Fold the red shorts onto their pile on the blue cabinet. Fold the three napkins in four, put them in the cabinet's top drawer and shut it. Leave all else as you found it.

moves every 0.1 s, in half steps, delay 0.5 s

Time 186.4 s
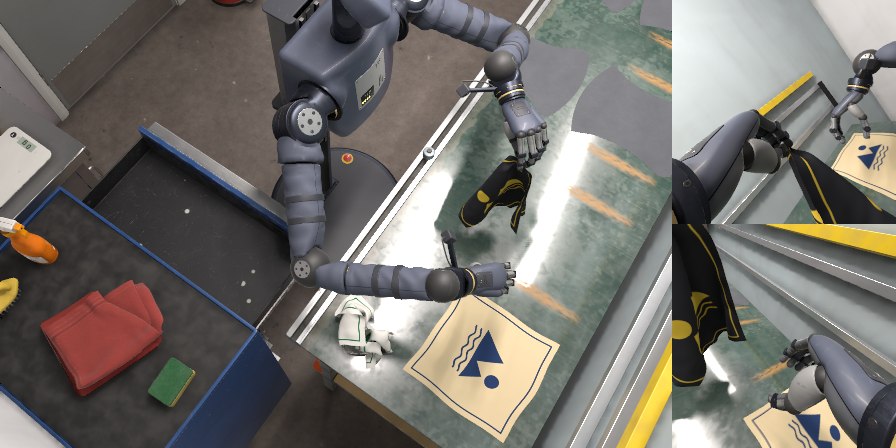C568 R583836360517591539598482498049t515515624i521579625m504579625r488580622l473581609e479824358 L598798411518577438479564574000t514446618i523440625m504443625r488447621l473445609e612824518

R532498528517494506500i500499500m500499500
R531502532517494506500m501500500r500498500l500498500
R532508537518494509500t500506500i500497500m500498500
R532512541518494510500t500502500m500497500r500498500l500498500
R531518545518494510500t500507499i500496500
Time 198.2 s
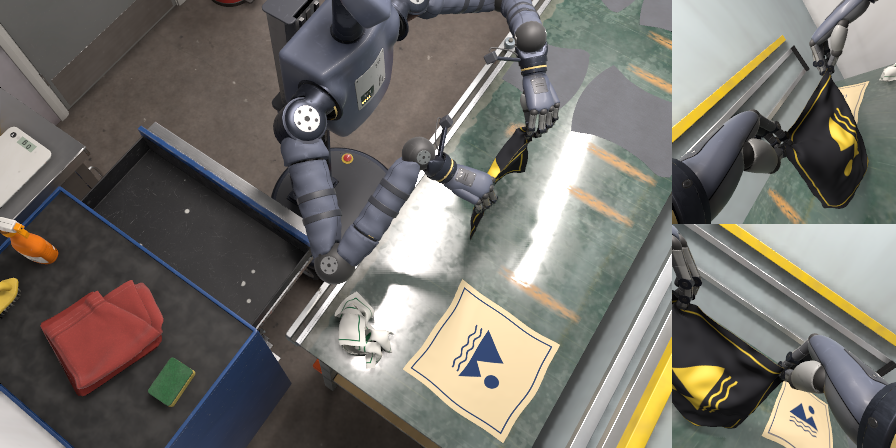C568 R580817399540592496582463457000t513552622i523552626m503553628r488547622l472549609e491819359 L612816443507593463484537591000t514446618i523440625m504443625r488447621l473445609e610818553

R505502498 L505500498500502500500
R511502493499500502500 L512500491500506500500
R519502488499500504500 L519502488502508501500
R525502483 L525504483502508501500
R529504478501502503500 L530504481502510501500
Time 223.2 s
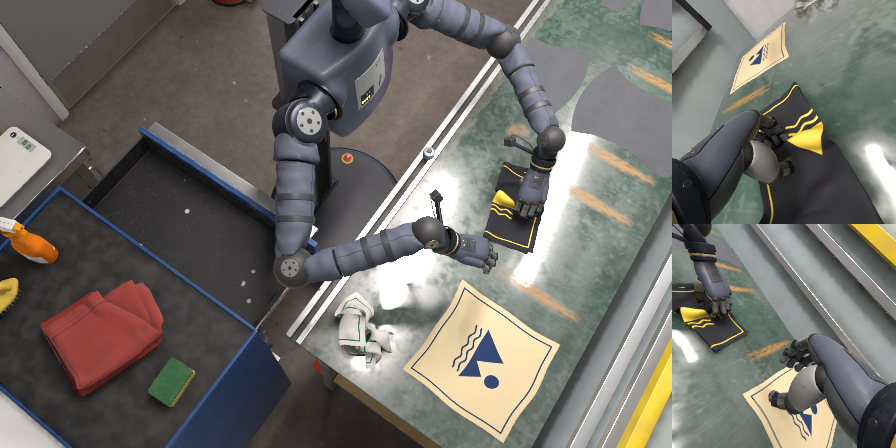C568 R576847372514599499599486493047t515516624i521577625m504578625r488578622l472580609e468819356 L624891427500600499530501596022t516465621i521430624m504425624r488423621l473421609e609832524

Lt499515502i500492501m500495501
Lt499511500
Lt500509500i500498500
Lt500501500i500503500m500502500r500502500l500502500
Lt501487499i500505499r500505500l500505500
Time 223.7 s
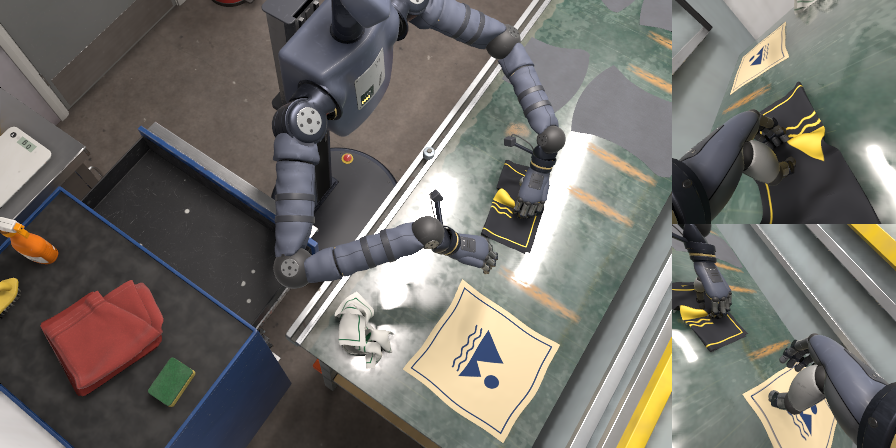C568 R575847372514599499599486493047t515516624i521577625m504578625r488578622l472580609e468819356 L624891427500600499530501596029t516472623i521429625m504427625r488426621l473424609e609832524

L499508502t502471494i500513498m500507498
Lt504458486i500519495m500510497
L500508500t504465486i500518495m500511497r500503500l500503500
Lt502484494i500511498m500507499r500505500l500505500
L501504503t500501503i500504500m500504501r500507500l500507500
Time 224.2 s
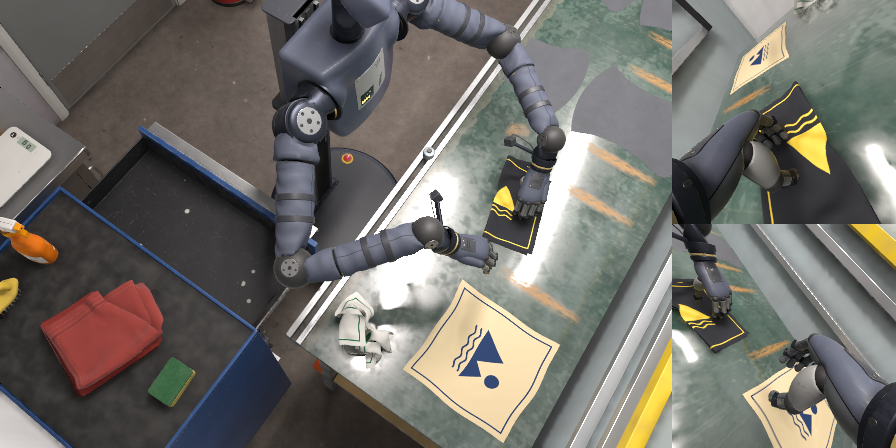C568 R575847372514599499599486493047t515516624i521577625m504578625r488578622l472580609e468819356 L624891427500600499530501596049t514486624i521423625m504423625r488423621l473421609e609832524

L501506503t499508506i499501501m500501502r500506500l500506500
Lt499510506r500506500l500505500
L499508502t499509505i500500501m500500501r500505500l500504500
Lt499507503i500499501l500504500
L501510503t500508502i500497501m500498501r500499500l499500500
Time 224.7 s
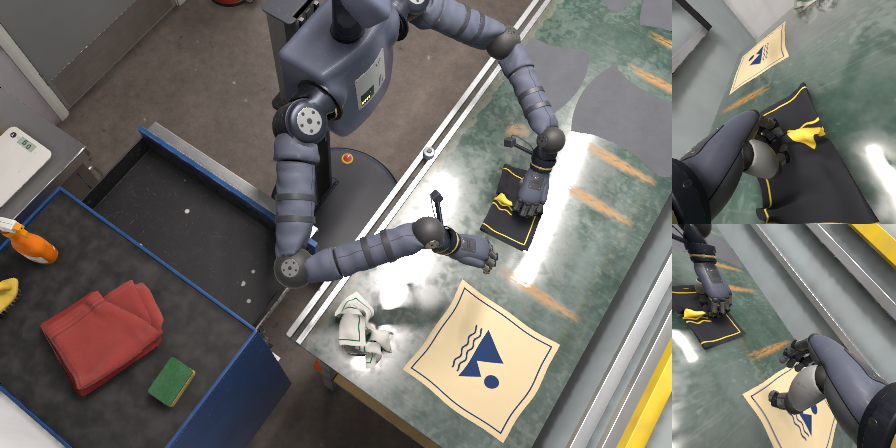C568 R576847372514599499599486493047t515516624i521577625m504578625r488578622l472580609e468819356 L624892427500600499530501596000t517450615i521438622m504435622r488430621l473428609e609832524

Lt499513503i500493502m500495502r500494500l499495500
Lt499516503i500491502m500493502r500491500l500491500
L501510503t499515503i500491502
L501510504t500514502i501493501m500495501
Lt500513502i501495501m500496501
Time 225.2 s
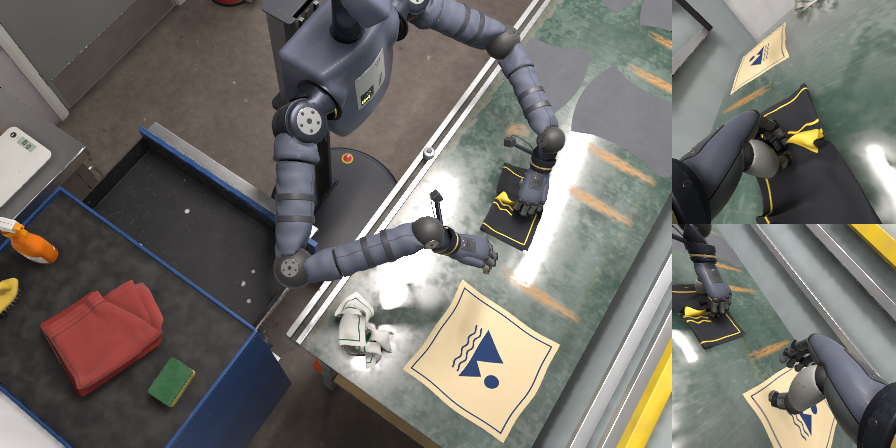C568 R575847372514599499599486493047t515516624i521577625m504578625r488578622l472580609e468819356 L624891427500600498530502596006t516459622i521439623m504437624r488439621l473436609e609832524

Lt500512501
Lt500505501i500498500m500499500r500503500l500503500
Lt501494499i500503499m500502499r500506500l500506500
L501510503t502484497i499508498m500505499
Lt503474493i499513497m500507498
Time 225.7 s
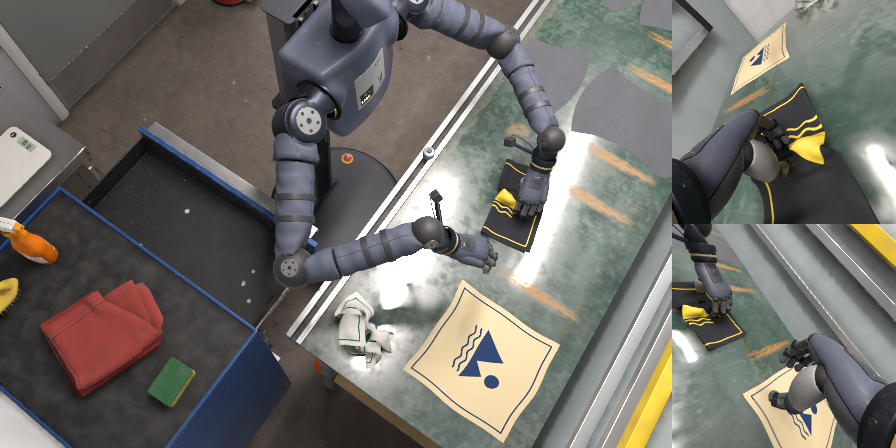C568 R575847372514599499599486493047t515516624i521577625m504578625r488578622l472580609e468819356 L624891427500600498530501596024t515470624i521432625m504431625r488430621l473428609e609832524

Lt504468487i499517495m500509497
Lt503473487i500515495m500508497r500501500l500501500
Lt502484492m500506499r500503500l500503500
L499508502i500511497
L499508502t502482491i499515495m500505499r500503500l500503500
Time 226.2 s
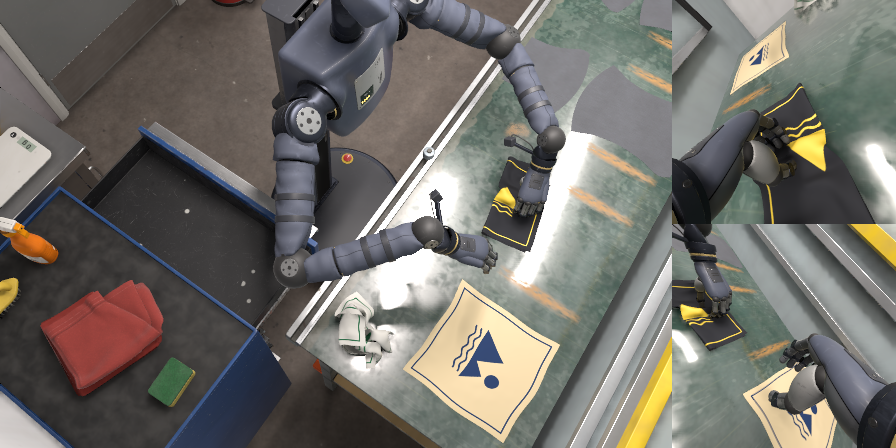C568 R575847372514599499599486493047t515516624i521577625m504578625r488578622l472580609e468819356 L624891427500600499530501596024t515471623i521432625m504431625r488435621l473433609e609832524

Lm500505499r500503500l500503500
Lt503479489i499517494m500506498r500503500l500503500
Lt503477486i499520493m501507498
Lt503476485m501507497r500502500l500502500
Lt503475485i499521492m501508497r500502500l500502500
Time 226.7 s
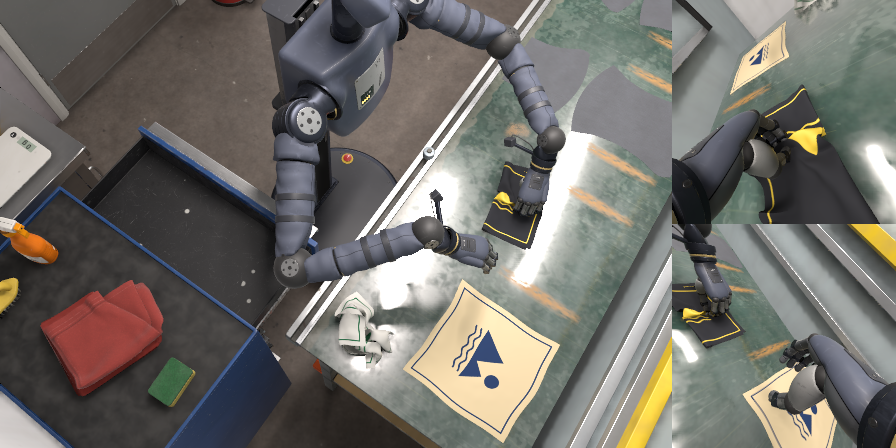C568 R575847372514599499599486493047t515516624i521577625m504578625r488578622l472580609e468819356 L624891427500600499530501596000t517452618i521439623m504440623r488438621l473436609e609832524

L501508503t504474484i499522491r500502500
Lr500502500l500502500
L499508502t503474484m500508497r500502500
Ll499502500
Lt503474484m500509496
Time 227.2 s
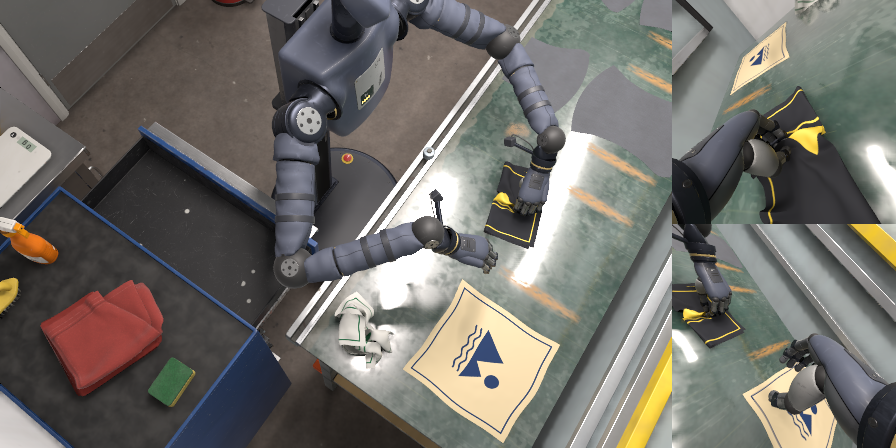C568 R575847372514599499599486493047t515516624i521577625m504578625r488578622l472580609e468819356 L624891427500600498530502596000t517452619i521439624m504443623r488442621l473440609e609832524

Li493521491r500501500
Ll500501500
Lm501510496
Li499524490r500501500
hold
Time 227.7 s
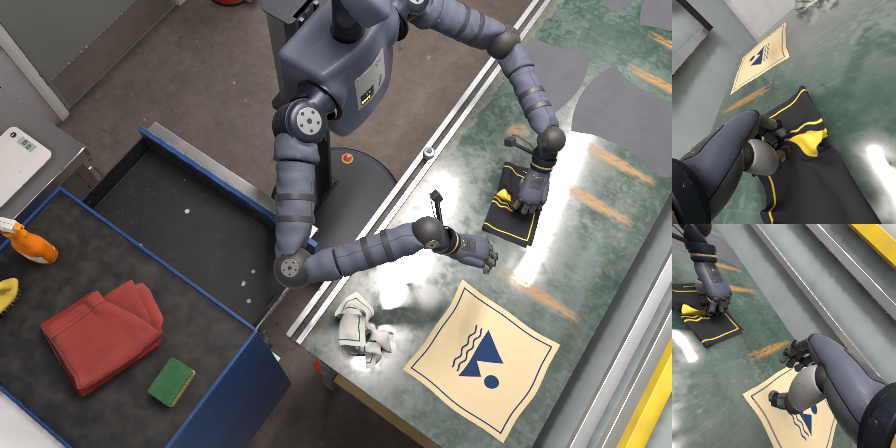C568 R575847372514599499599486493047t515516624i521577625m504578625r488578622l472580609e468819356 L624891427500600499529501596000t517450619i527441624m504443624r488445621l473442609e609832524

Lt507475484
Ll500501500
Lt507474483i503526489
hold
hold
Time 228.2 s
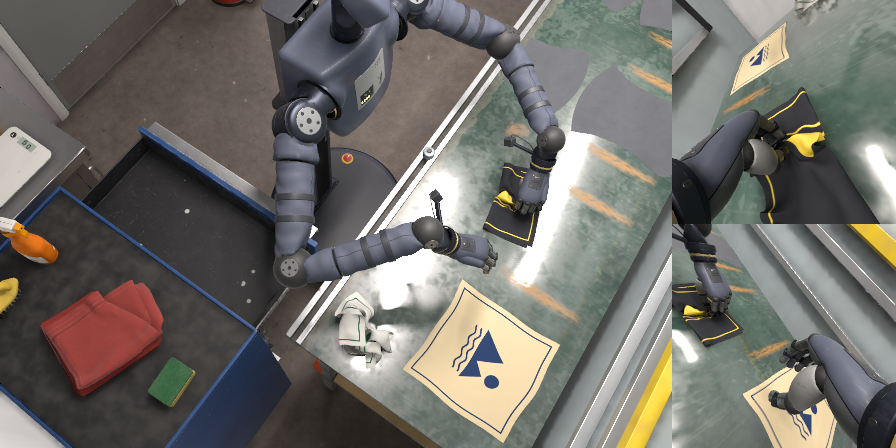C568 R575847372514599499599486493047t515516624i521577625m504578625r488578622l472580609e468819356 L624891427500600499530502595000t513449619i519439625m504443624r488446621l472444609e609832524

Lt506474483
hold
hold
L499504504r500501500
L499498504
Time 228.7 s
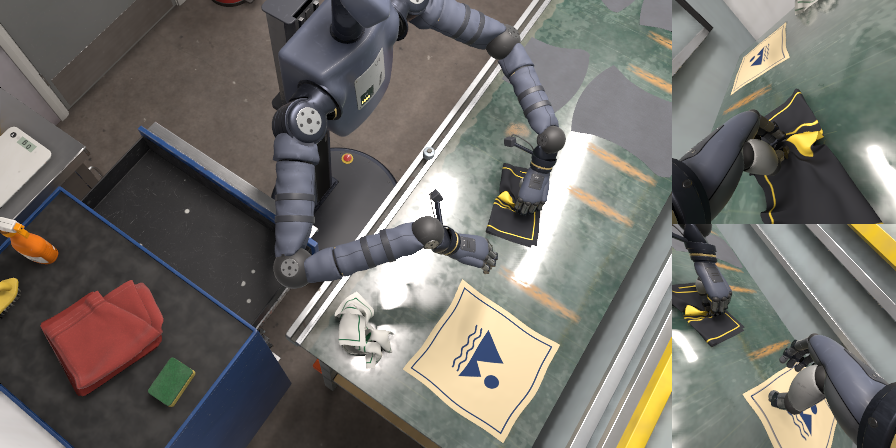C568 R575847372514599499599486493047t515516624i521577625m504578625r488578622l472580609e468819356 L624891427500600498530502596000t515449619i520439625m504443625r488446621l472445609e609832524

L499486502m500511494
L500472500
L498462499
L496458499502502501500m501510495
L496458499
L496458501
L496458501
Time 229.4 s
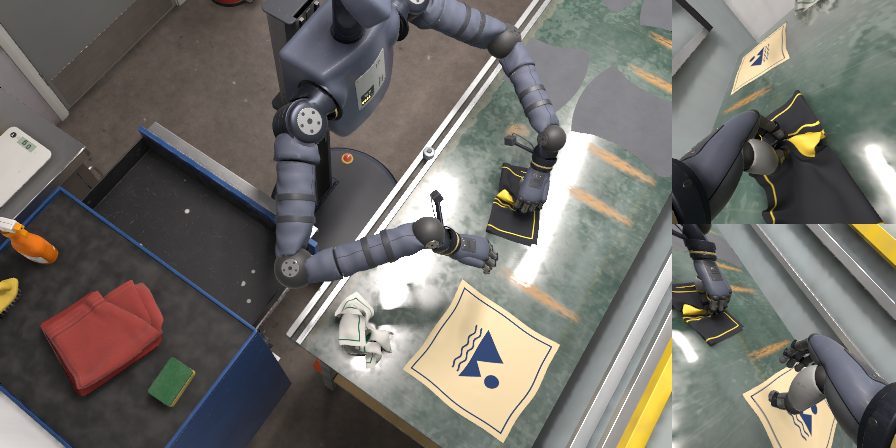C568 R576847372514599499599486493047t515516624i521577625m504578625r488578622l472580609e468819356 L624889427500600499530501596000t515449619i521439625m504443625r488447621l472445609e609832524

L496458501502500501500
L494458500
L494458500
L494458500
L491458501
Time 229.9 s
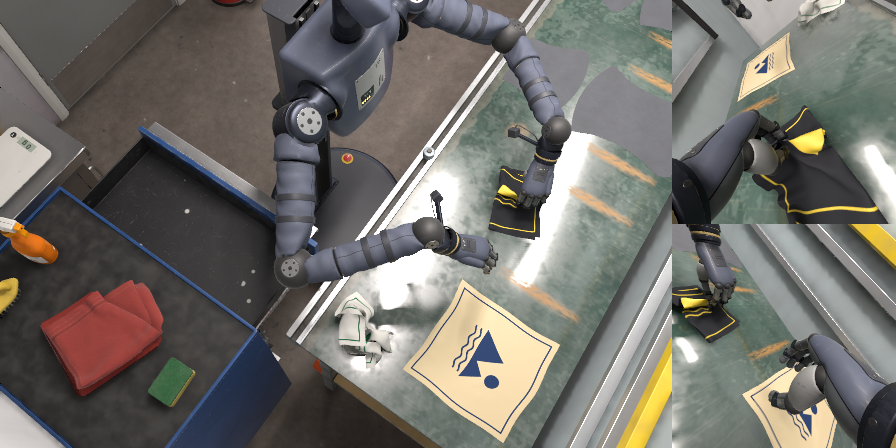C568 R576847371514599499599486493047t515516624i521577625m504578625r488578622l472580609e468819356 L623878427500600500530500595000t515449619i521439625m504443625r488447621l472445609e611827525

L491458501e509476505
L491458501
L491460501
L491460501
L491458501
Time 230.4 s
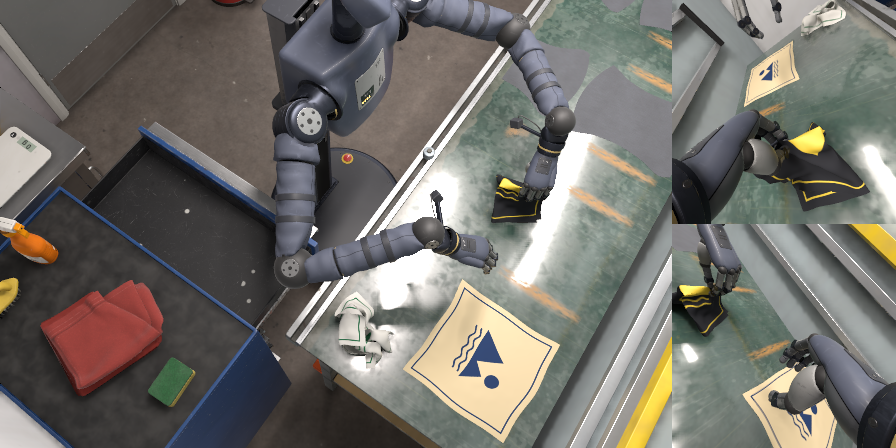C568 R576847372514599499599486493047t515516624i521577625m504578625r488578622l472580609e468819356 L621866427500600501530500595000t515449619i521439625m504443625r488447621l472445609e613823526

L489458500
L489462500
L489466500
L491472501
L493480502
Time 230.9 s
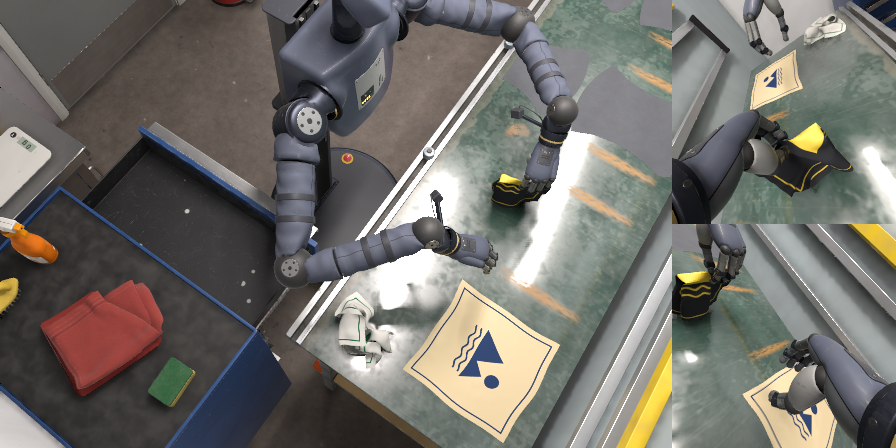C568 R576847372514599499599486493047t515516624i521577625m504578625r488578622l472580609e468819356 L619855428500600501530500595000t515449619i521439625m504443625r488447621l472445609e615818527

L496488501
hold
L500498500
hold
hold
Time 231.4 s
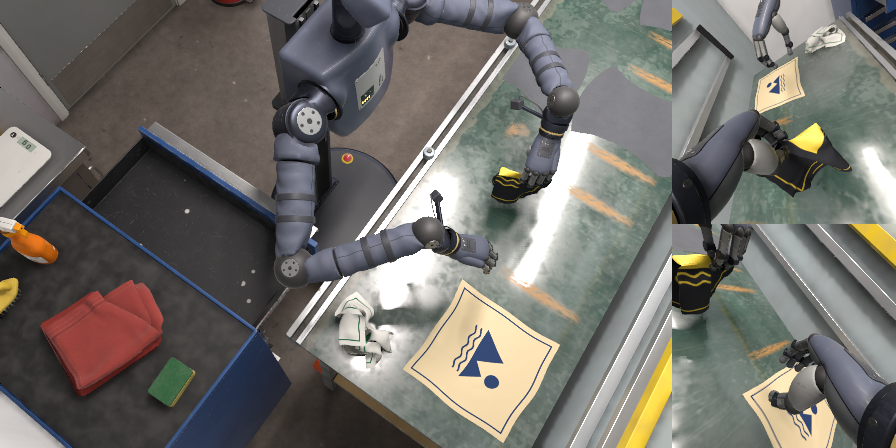C568 R576847372514599499599486493047t515516624i521577625m504578625r488578622l472580609e468819356 L616846428500600501530500595000t515449619i521439625m504443625r488447621l472445609e616814526

hold
hold
hold
hold
hold
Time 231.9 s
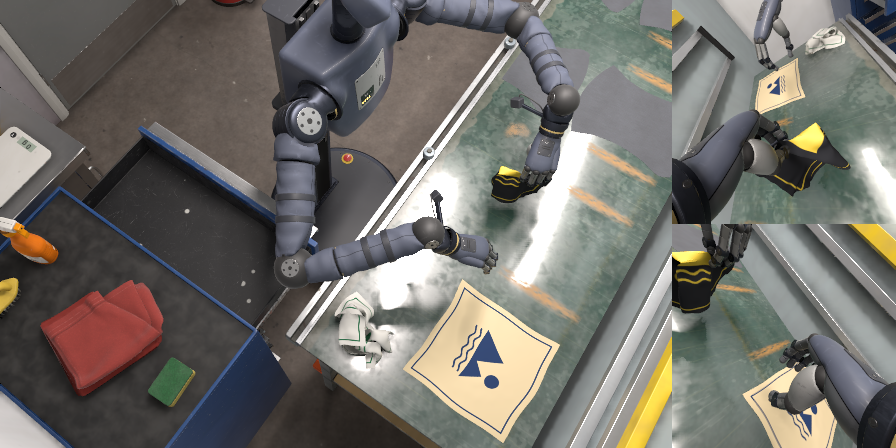C568 R576847372514599499599486493047t515516624i521577625m504578625r488578622l472580609e468819356 L616845428499600501530500595000t515449619i521439625m504443625r488447621l472445609e616813526

R489496496500502500500 L498494499501498498500
R475494491500506500500 L499488497501496498500
R460490486502510501500 L498480495500496500500
R448486479502514501500 L496476492500494500500
R440484477501518503500 L496472492500492500500
R434482477499518502500 L496468492500492500500
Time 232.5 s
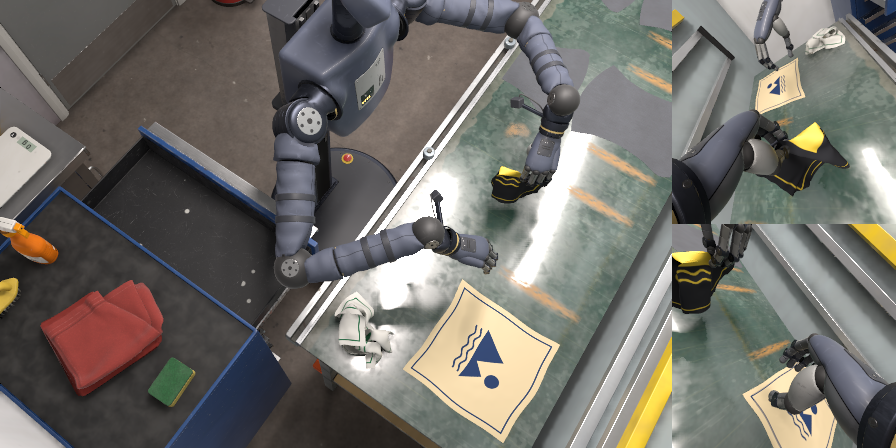C568 R576847372514599499599486493047t515516624i521577625m504578625r488578622l472580609e468819356 L616845428499600501530500595000t515449619i521439625m504443625r488447621l472445609e616813526

R432482476499518502500 L496466492500492500500
R433482474501518503500 L496468492500490500500
R433482474501520503500 L497468490500490500500
R432482476501520503500 L497468490500492500500
R434482477501518503500 L496466492500492500500
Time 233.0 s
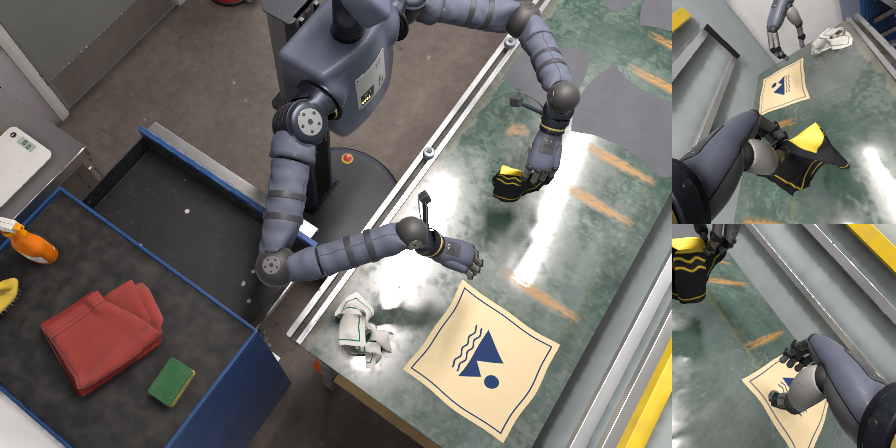C568 R564844367513599498598487482047t515516624i521577625m504578625r488578622l472580609e457814356 L615840426500600501525499597000t515449619i521439625m504443625r488447621l472445609e617811525

R435482475501518504500 L496468492500492500500
R438482476501518503500 L496470492501492498500e503478492
R446486479501516503500 L498474493501492498500e503478492
R457490485501512503500 L498480495500494500500
R470492489501508503500 L499486497
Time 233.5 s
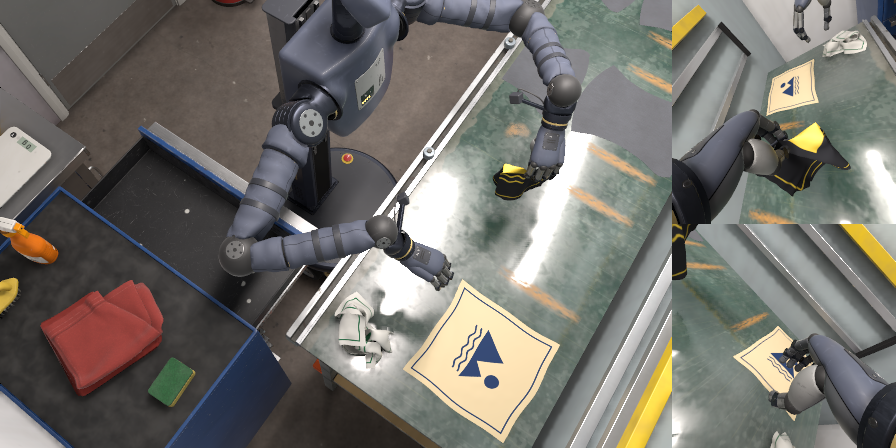C568 R546839360511599496593489465047t515516624i521577625m504578625r488578622l472580609e438802360 L615831424500600501517499598000t515449619i521439625m504444625r488447621l472445609e618807522

R485496495 L501492498500498500500
hold
hold
hold
hold
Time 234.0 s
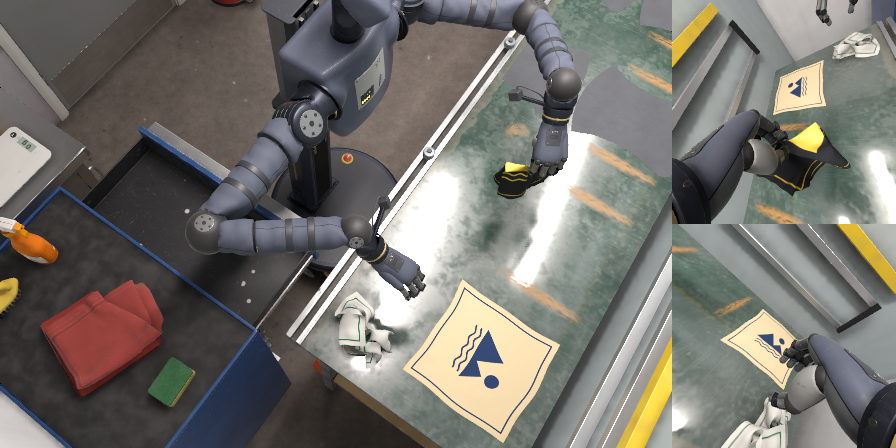C568 R530835354508600496587491451047t515516624i521577625m504578625r488578622l472580609e424787367 L614824422500600501510499599000t515449619i521439625m504444625r488447621l472445609e618802520

hold
hold
hold
B500500498
B500500493
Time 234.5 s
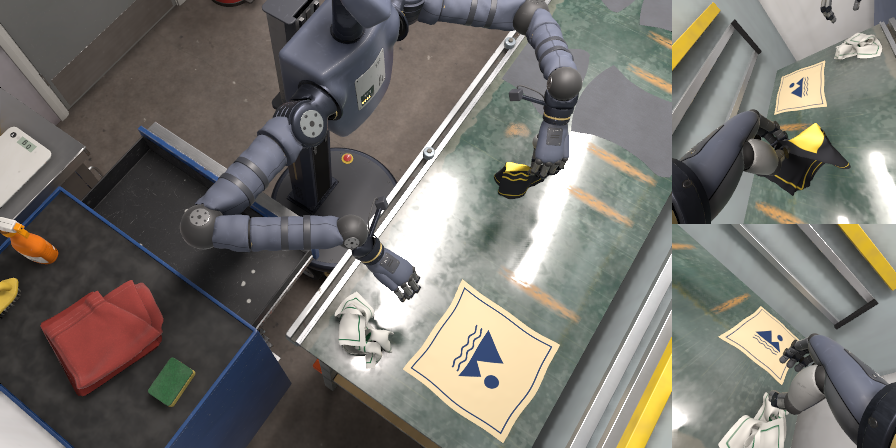C568 R528834354507600496586492450047t515516624i521577625m504578625r488578622l472580609e423785368 L614823422500600501509499600000t515449619i521439625m504444625r488447621l472445609e618801519

B500500487
B500500481
B500500475
R498500499 L498500499 B500500470
B500500465
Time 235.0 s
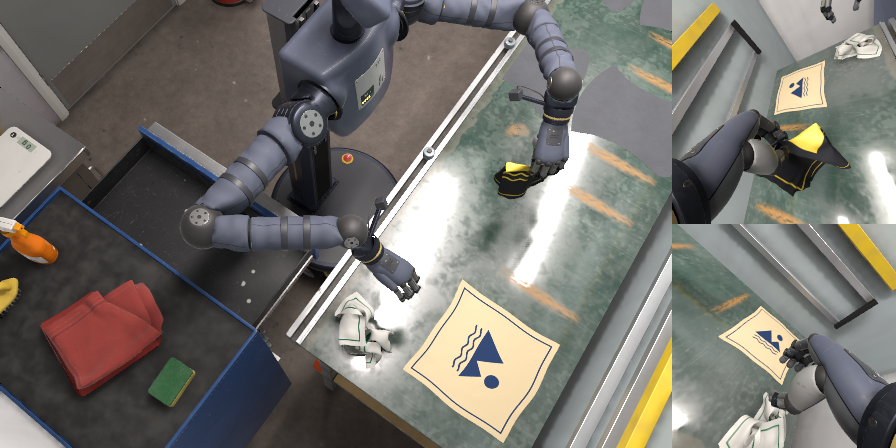C568 R528834354507600496586492450047t515516624i521577625m504578625r488578622l472580609e423785368 L614823421500600501510499600000t515449619i521439625m504444625r488447621l472445609e618801519

L498500499 B500500461
R498500499 B500500456
L498498499 B500500451
L498498499 B500500446
B500500442
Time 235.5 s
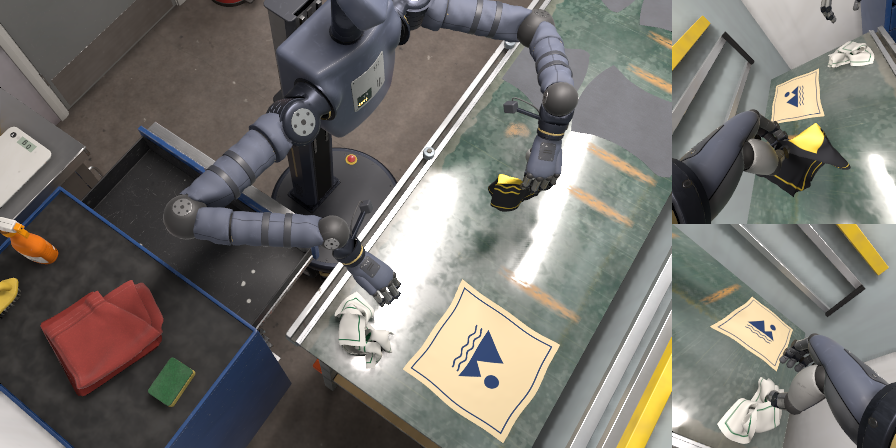C568 R516834351507600495581492442047t515516624i521577625m504578625r488578622l472580609e413785374 L607823411500600501518499598000t515449619i521439625m504444625r488447621l472445609e620802509

B500500438
B500500434
R497498501 B500500431
L498500499m501510495 B500500428
B500500425
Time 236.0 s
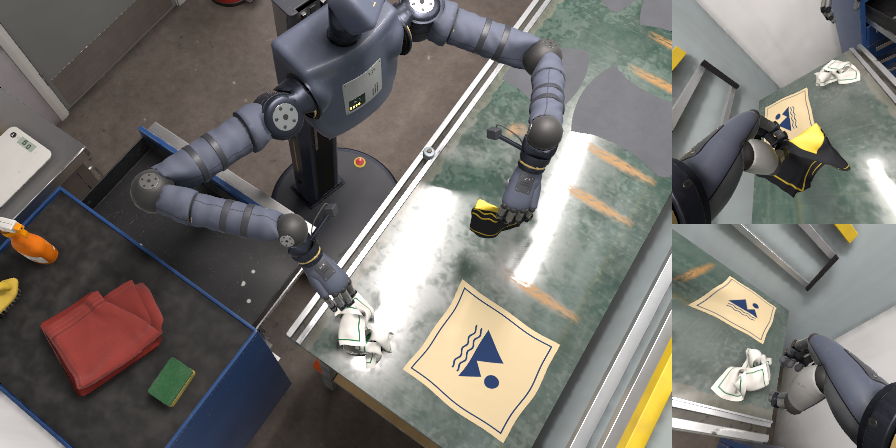C568 R490834348506600494569492428047t515516624i521577625m504578625r488578622l472580609e394785389 L590823391501600501536499593000t515449619i521439625m504444625r488447621l472445609e621801486

B500500422
B500500420
B500500418
Lt505474483 B500500416
B500500415
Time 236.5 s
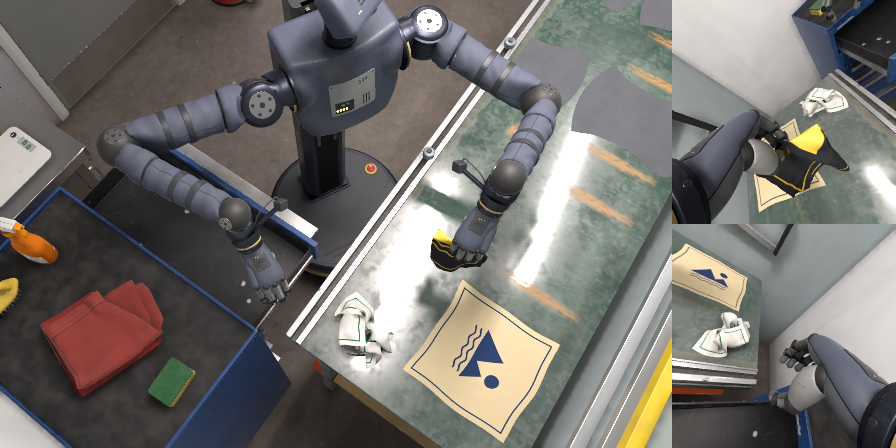C568 R453834353504600493549492413047t515516624i521577625m504578625r488578622l472580609e372784417 L561823368501600501559499581000t515449619i521439625m504444625r488447621l472445609e616801453

B500500414
B500500414
B500500413
B500500414
B500500414
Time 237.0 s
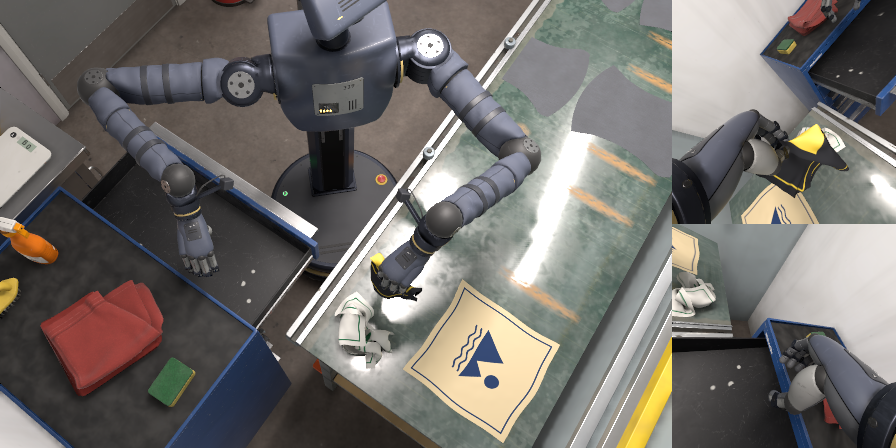C568 R413834371502600492520492402047t515516624i521577625m504578625r488578622l472580609e355784456 L520823352501600501581499559000t515449619i521439625m504444624r488447621l472445609e599801417

B500500416
B500500417
B500500419
B500500420
B500500423
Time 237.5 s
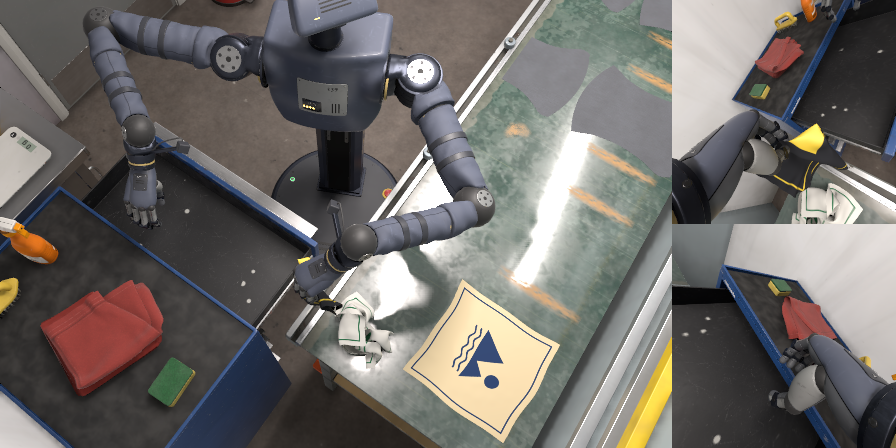C568 R378834402499600492487492401047t515516624i521577625m504578625r488578622l472580609e351784501 L474823350501600500595499530000t515449619i521439625m504443624r488447621l472445609e569801386

B500500426
B500500429
B500500432
B500500436
B500500440
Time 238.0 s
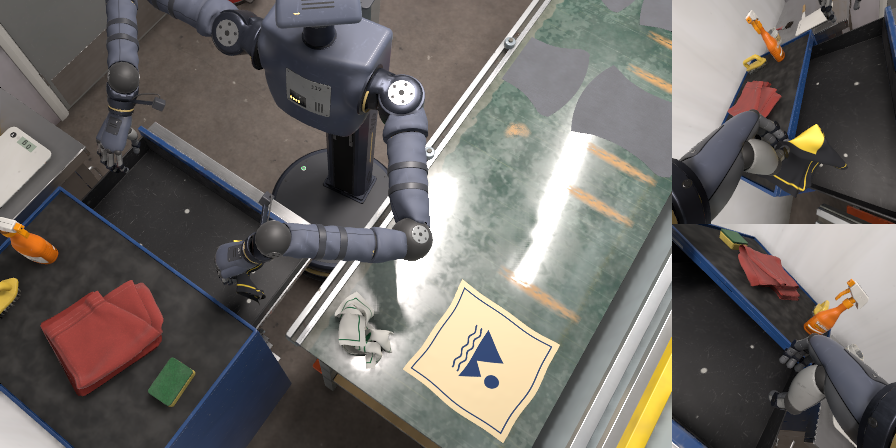C568 R357834440497600492458492410047t515516624i521577625m504578625r488578622l472580609e361784543 L432823361501600500600499500000t515449619i521439625m504443624r488447621l472445609e533801366

R501500498 B500500445
B500500449
L503500499 B500500453
B500500458
B500500463
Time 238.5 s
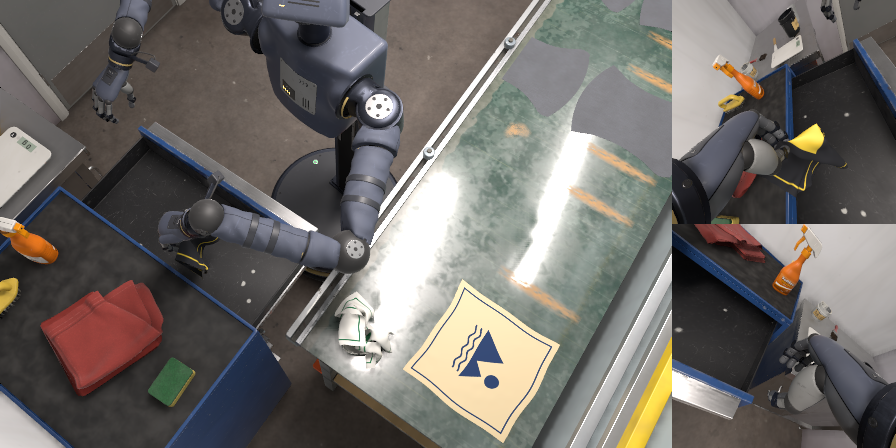C568 R349834476495600493436492424047t515516624i521577625m504578625r488578622l472580609e379784575 L401823380501600499597499474000t515449619i521439625m504443625r488447621l472445609e499801359

L501498498 B500500468
R501500498 B500500473
B500500479
L503500499 B500500485
R501498496 B500500490
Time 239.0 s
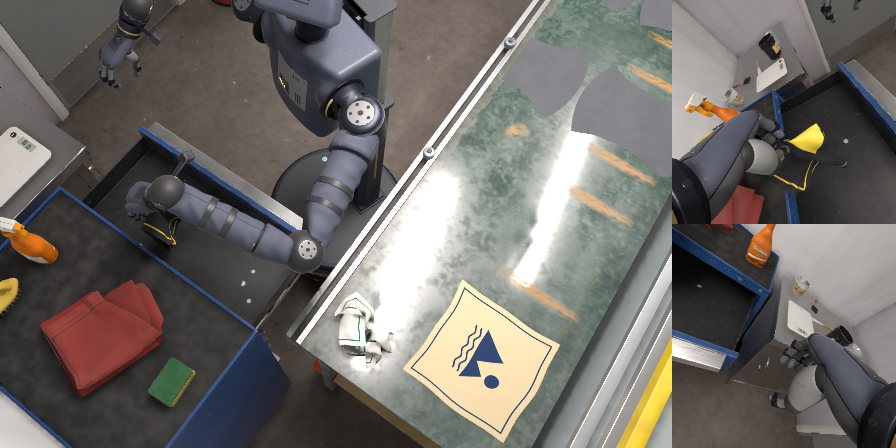C568 R348834502494600494423492436047t515516624i521577625m504578625r488578622l472580609e397785594 L383823398501600499590499457000t515449619i522439625m504443625r488447621l472445609e474802360

hold
R501500498 L501500498
hold
hold
hold
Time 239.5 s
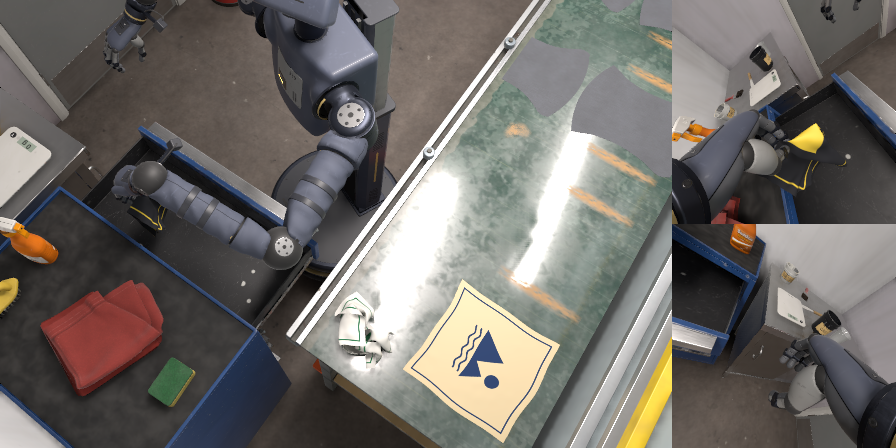C568 R350834513493600495418492443047t515516624i521577625m504578625r488578622l472580609e407785603 L375822407501600499586499450000t515449619i522439625m504443625r488447621l472445609e462801362

hold
hold
hold
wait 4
L487500512
L472500526
